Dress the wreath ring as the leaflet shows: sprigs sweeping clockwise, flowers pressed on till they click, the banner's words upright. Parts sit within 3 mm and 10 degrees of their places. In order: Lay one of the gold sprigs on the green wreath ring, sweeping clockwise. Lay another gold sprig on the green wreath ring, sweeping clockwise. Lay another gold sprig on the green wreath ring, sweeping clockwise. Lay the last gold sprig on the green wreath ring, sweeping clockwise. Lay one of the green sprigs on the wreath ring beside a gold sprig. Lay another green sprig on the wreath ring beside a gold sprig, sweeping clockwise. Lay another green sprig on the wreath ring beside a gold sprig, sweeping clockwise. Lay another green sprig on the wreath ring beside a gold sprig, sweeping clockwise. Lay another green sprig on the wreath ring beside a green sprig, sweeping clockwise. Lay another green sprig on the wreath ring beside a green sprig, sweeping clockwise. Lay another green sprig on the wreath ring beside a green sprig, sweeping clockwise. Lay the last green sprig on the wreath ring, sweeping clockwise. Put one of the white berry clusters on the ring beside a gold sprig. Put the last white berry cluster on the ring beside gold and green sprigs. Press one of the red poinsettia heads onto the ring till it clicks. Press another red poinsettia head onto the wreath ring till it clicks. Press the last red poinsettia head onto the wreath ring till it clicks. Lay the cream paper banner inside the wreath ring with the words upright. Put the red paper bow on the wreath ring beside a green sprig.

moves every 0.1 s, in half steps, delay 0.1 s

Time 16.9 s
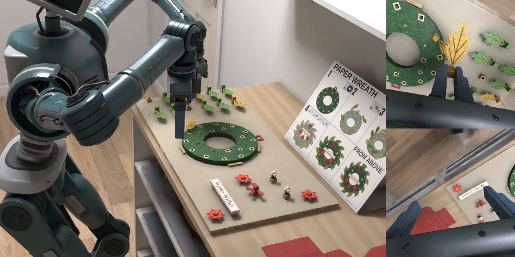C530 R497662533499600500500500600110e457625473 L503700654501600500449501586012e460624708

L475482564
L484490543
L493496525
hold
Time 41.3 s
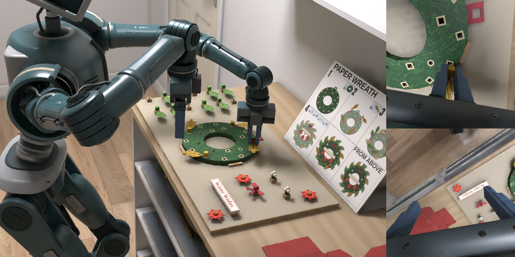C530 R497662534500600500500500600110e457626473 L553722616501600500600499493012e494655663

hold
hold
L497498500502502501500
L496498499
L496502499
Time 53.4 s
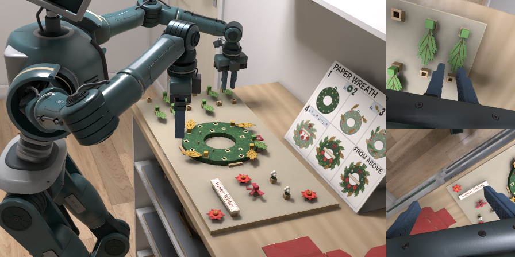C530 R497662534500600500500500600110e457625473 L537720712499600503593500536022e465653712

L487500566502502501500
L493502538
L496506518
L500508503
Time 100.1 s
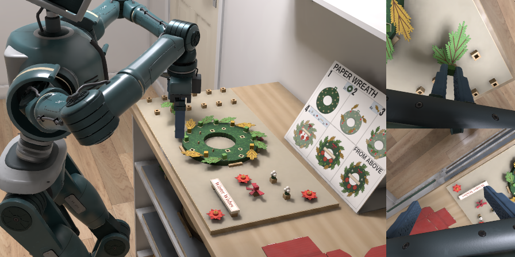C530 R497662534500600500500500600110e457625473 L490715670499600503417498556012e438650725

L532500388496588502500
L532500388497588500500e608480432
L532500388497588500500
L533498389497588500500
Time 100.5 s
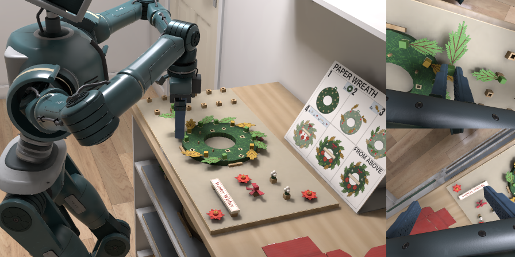C530 R497662534500600500500500600110e457626473 L497716645500600502470498595012e462647713

L532500388497588500500
L530506397497582500500
L528512402497578500500
L521516425497560500500e542504434
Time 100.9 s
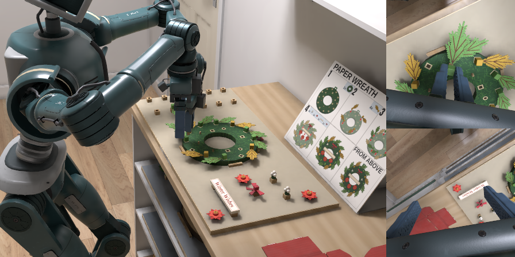C530 R497662533500600500500500600110e457626473 L504716622500600501533499594012e481646694

L515520448498540499500e527504452
L510518475498520499500e513510477
L502512494498506499500
L500506500
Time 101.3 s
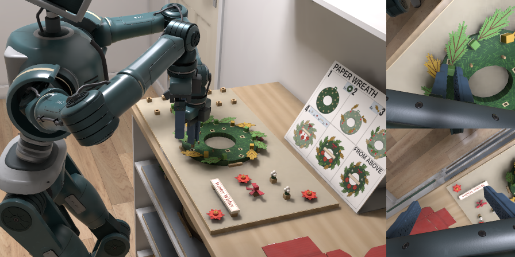C530 R497662533500600500500500600110e457625473 L507720612500600500556500583012e488648683

hold
hold
hold
L499500502
L499502502498500499500
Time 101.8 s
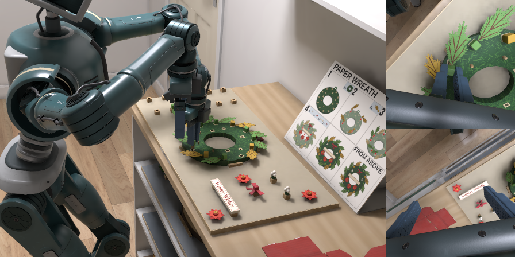C530 R497662534499600500500500600110e457625473 L507721612500600500556500583012e488649683

L497506500
L497508500500500497500
L500510500
L500512500
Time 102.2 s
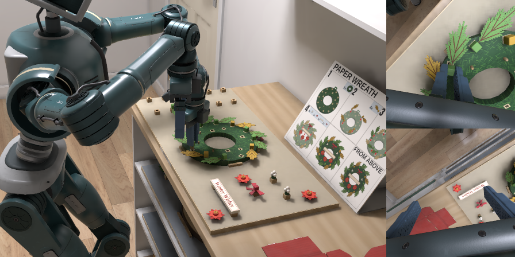C530 R497662534500600500500500600110e457625473 L506722612502600499556500583012e488649684

L500512500
L500512500
L500512500
L500510500
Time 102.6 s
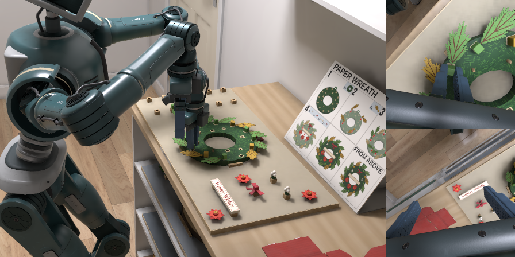C530 R497662534500600500500500600110e457625473 L506724612502600499556500583012e488651683

hold
hold
hold
L500500500500500500510
hold
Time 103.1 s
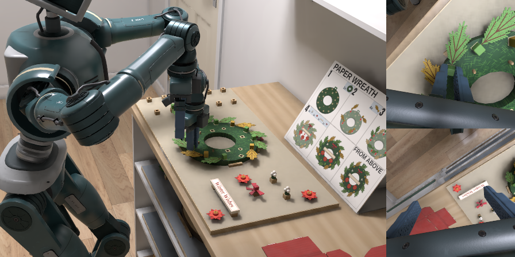C530 R497662534500600500500500600110e457625473 L506725612502600499556500583012e488651683

hold
hold
L498492499
L498476499
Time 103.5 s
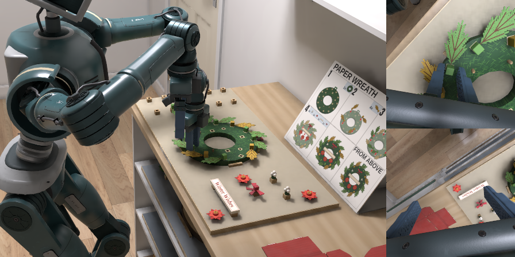C530 R497662534500600500500500600110e457625473 L506725612502600499556500583022e488651683

L497470510500502500500
L493480528500506500500
L488492554502514501500
L482498582503520502500e458492566
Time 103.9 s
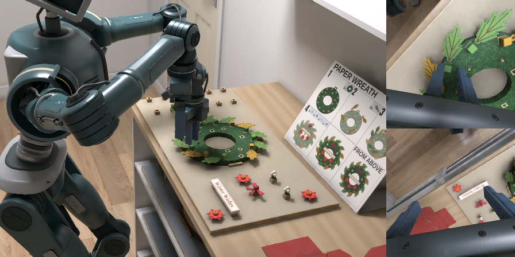C530 R497662533500600500500500600110e457625473 L505720615502600499558500582022e486649686

L477500601503526502500e442492581
L472500610502528501500e426496589
L470500613503528502500e416498585
L472500615503528502500
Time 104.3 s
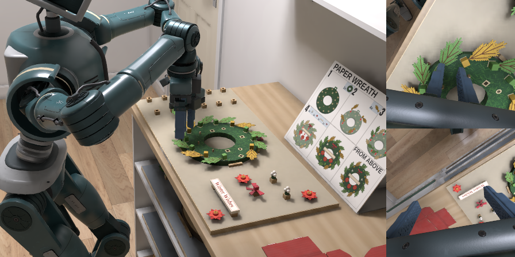C530 R497662534499600500500500600110e457625473 L501720635501600500572499570022e474648703

L472500615503530502500
L472500615503530502500
L472500610502528504500
L473500603502528504500e406510536
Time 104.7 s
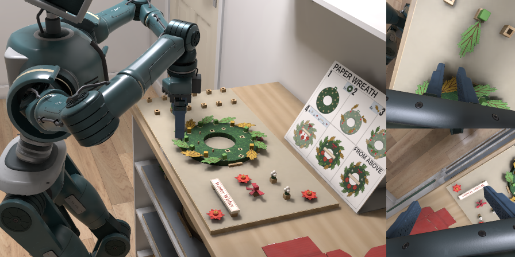C530 R497662534500600500500500600110e457626473 L494720660500600502585499553022e452650719

L477500588503524502500
L484502566503518502500
L492504539502510501500
L498506516
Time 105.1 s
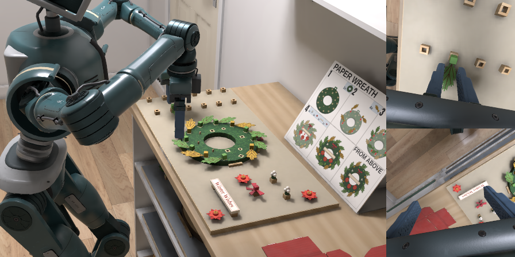C530 R497662534500600500500500600110e457625473 L489720679499600503593500537022e434652725

L500508503
hold
hold
hold
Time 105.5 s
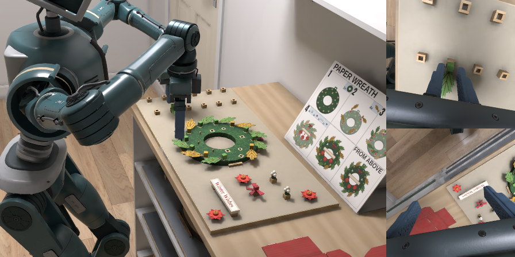C530 R497662534499600500500500600110e457625473 L489722682499600504593500536022e432652726

L501510498
L500518497503500500492
L500518497
L498516499
